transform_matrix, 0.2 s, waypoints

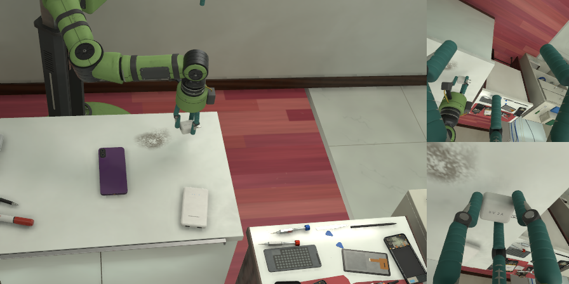R 563 -307 64, 0 0 -100, -7 100 0, 42. L 410 -47 290, 0 0 -100, 0 100 0, 102. Camera 978 -1334 1323, -20 61 -77, 89 44 13
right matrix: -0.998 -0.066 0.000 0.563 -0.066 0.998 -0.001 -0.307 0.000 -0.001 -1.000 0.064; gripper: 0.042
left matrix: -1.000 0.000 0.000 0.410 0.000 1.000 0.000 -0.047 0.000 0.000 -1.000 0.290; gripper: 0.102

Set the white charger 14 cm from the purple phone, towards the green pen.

right matrix: -0.999 -0.035 0.000 0.552 -0.035 0.999 -0.001 -0.320 0.000 -0.001 -1.000 0.065; gripper: 0.003
